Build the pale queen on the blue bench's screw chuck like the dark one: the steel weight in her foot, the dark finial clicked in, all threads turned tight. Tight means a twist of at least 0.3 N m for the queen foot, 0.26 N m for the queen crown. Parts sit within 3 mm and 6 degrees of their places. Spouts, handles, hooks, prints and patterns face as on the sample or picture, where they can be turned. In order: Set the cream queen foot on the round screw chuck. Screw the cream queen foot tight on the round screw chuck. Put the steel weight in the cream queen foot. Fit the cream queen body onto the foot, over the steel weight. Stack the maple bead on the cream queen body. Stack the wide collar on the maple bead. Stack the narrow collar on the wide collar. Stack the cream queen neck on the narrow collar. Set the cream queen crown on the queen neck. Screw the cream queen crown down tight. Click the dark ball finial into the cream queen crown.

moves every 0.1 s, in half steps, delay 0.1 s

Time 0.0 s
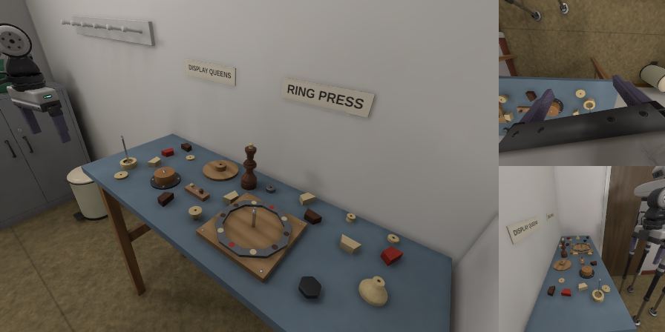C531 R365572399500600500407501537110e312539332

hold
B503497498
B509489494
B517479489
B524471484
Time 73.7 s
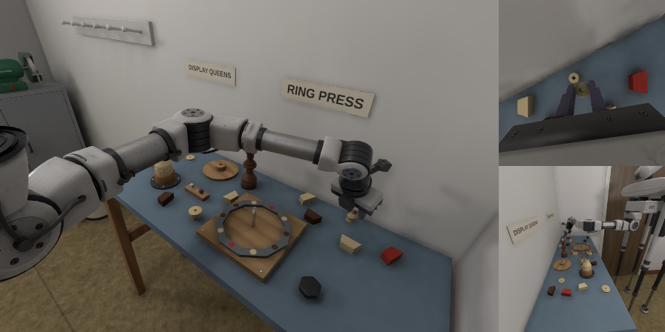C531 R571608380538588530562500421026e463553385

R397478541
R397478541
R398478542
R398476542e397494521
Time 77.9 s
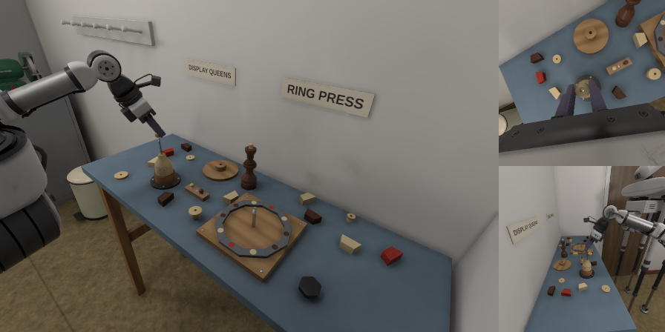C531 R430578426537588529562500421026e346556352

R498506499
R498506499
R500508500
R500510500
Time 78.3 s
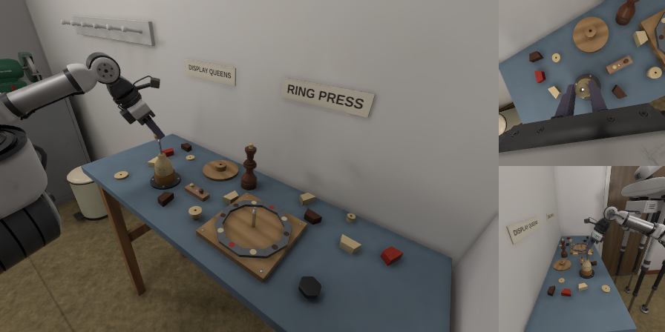C531 R430579425537588529562500421026e346556351

R500512500
R500516500
R500524500
R500532500
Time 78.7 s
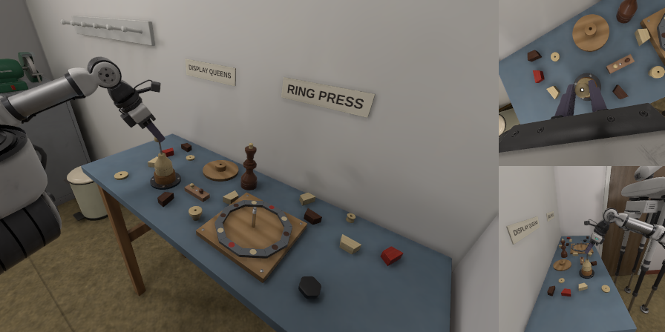C531 R430583425537588529562500421026e345558351

R499546502
R499554502
R500548500
R500532500
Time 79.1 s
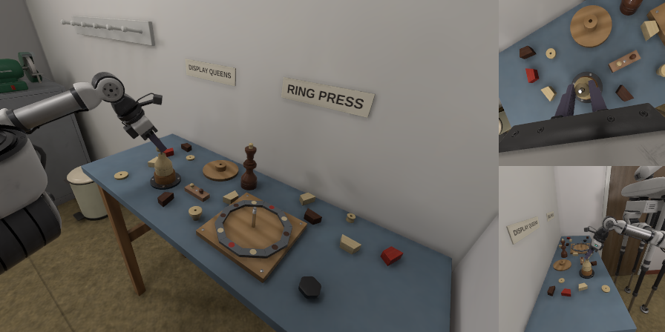C531 R430593426537588529562500421026e345564349

hold
R500506500
hold
hold
R500506500499500502516
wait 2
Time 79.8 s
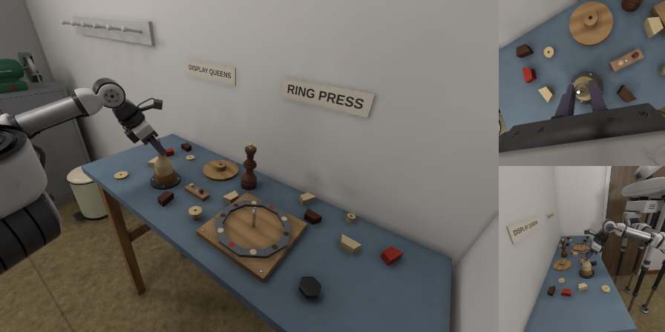C531 R430594425537588530562500421026e345565349

hold
hold
hold
hold
hold
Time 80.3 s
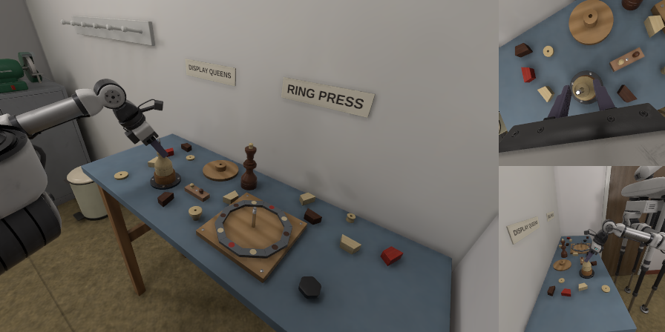C531 R430595425537588529562500421042e345565349

R498490499
R492482494500500500506
R472490480
R451506469500500500512
R432528464
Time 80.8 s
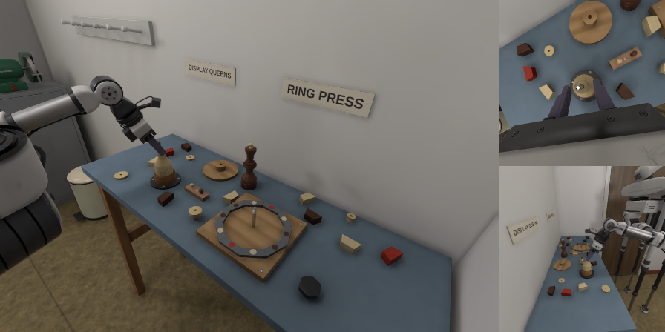C531 R426593423537588529562501421042e342565343

R422546469498500499516
R416556490
R414556511
R415554530
